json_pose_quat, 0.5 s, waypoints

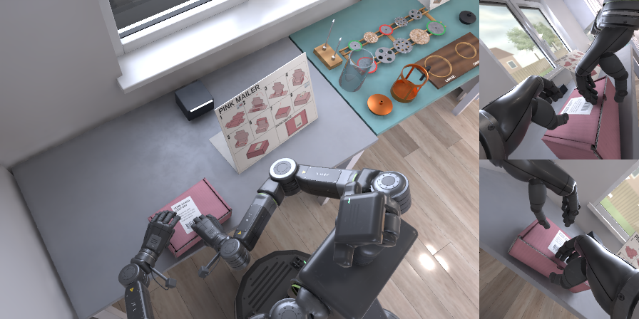R 397 150 83, 24 -5 -97, 96 -13 24, 34, tips 15 22 124, 21 71 126, 4 71 125, -13 72 122, -28 74 109. L 475 195 129, 21 -64 -74, -24 70 -67, 36, tips 15 -22 124, 21 -72 125, 4 -72 126, -12 -73 122, -27 -75 109. Base. Camera 95 399 1428, 26 -36 -89, -75 -66 5
{"right": {"position": [0.397, 0.150, 0.083], "rotation": [0.099, 0.748, 0.653, 0.072], "gripper": 0.034, "thumb": [0.015, 0.022, 0.124], "index": [0.021, 0.071, 0.126], "middle": [0.004, 0.071, 0.125], "ring": [-0.013, 0.072, 0.122], "little": [-0.028, 0.074, 0.109]}, "left": {"position": [0.475, 0.195, 0.129], "rotation": [0.056, -0.152, 0.921, -0.355], "gripper": 0.036, "thumb": [0.015, -0.022, 0.124], "index": [0.021, -0.072, 0.125], "middle": [0.004, -0.072, 0.126], "ring": [-0.012, -0.073, 0.122], "little": [-0.027, -0.075, 0.109]}, "base": [0.000, 0.000, 0.000]}

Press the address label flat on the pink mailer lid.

{"right": {"position": [0.404, 0.147, 0.083], "index": [0.021, 0.072, 0.125], "little": [-0.027, 0.075, 0.109]}, "left": {"thumb": [0.015, -0.021, 0.125]}}
